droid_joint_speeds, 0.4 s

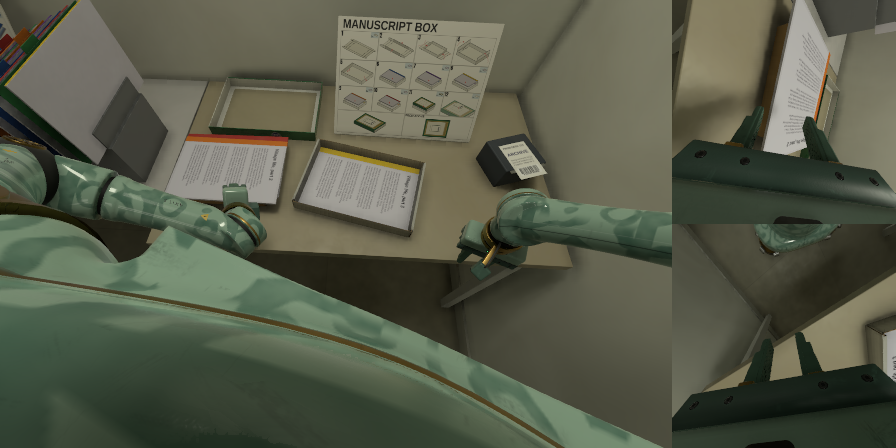R joints 80 28 -123 91 91 -62 91, 410 -164 868, 0 -1 -100, 3 100 -1, 32. L joints 31 59 -89 116 31 -117 61, 321 393 893, 50 61 -62, 63 23 74, 56. Torso joints 459. Base. Camera 90 26 1476, 41 18 -89, 41 -91 0

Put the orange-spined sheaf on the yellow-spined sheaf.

[0.00, 0.00, 0.00, -0.01, 0.00, 0.00, 0.00, 0.71, 0.02, -0.01, -0.02, -0.08, -0.04, 0.10, -0.04, 0.49, 0.000, 0.000, 0.000, 0.000]
